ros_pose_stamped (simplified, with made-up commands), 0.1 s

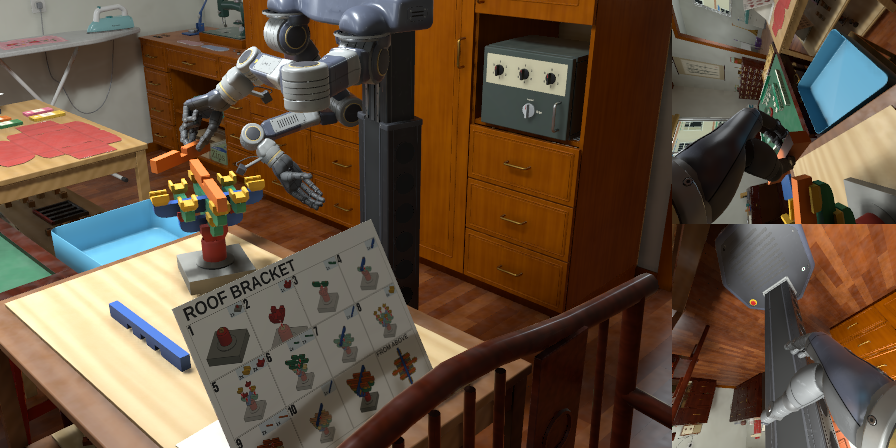R 85 -81 832, -42 90 -13, -31 -27 -91, 96, tips 15 -12 123, 21 106 124, 4 106 125, -13 107 122, -28 104 102. L 446 44 1065, 52 25 -82, -44 90 0, 14, tips 15 -31 124, 24 -60 125, 6 -61 125, -10 -42 56, -22 -42 51. Base. Camera 942 1744 1606, -42 -82 -40, -89 46 -3
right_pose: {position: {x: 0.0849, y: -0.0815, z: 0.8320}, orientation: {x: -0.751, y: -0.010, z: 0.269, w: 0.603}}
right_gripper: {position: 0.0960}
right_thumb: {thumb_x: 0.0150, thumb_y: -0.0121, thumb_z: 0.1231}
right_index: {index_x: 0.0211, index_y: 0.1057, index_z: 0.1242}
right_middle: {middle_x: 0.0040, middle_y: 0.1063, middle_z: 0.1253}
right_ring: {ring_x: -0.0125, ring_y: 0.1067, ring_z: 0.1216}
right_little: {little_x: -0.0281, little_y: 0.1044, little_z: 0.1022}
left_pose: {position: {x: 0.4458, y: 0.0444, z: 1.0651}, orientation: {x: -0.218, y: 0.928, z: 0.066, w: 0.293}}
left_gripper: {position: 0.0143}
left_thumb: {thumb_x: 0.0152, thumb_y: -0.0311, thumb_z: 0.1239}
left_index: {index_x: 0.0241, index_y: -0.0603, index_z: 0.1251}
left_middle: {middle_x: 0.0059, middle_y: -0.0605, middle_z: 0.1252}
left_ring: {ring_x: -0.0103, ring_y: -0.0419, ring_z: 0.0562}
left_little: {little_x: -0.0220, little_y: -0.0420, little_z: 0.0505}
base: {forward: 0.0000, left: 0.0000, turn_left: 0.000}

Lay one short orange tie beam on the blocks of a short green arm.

right_pose: {position: {x: 0.0849, y: -0.0816, z: 0.8320}, orientation: {x: -0.752, y: -0.010, z: 0.269, w: 0.602}}
right_thumb: {thumb_x: 0.0149, thumb_y: -0.0120, thumb_z: 0.1231}
left_pose: {position: {x: 0.4517, y: 0.0527, z: 1.0877}, orientation: {x: -0.251, y: 0.920, z: 0.077, w: 0.290}}
left_gripper: {position: 0.0000}
left_thumb: {thumb_x: 0.0180, thumb_y: -0.0545, thumb_z: 0.1152}
left_index: {index_x: 0.0219, index_y: -0.0478, index_z: 0.1209}
left_middle: {middle_x: 0.0052, middle_y: -0.0495, middle_z: 0.1202}
left_ring: {ring_x: -0.0105, ring_y: -0.0421, ring_z: 0.0561}
left_little: {little_x: -0.0214, little_y: -0.0412, little_z: 0.0508}
